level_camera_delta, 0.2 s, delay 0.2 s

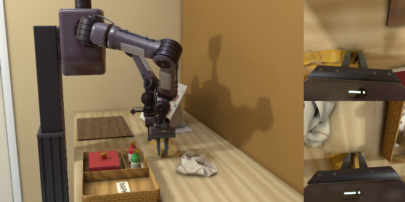R 41 545 1505, 0 100 0, -98 0 -18, 22. L -17 555 1759, 0 100 0, -2 0 100, 22. Base. Camera 573, 0 20 98, 100 1 0

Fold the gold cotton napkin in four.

R500500500500500500492 L500500499500500500492 B500500500
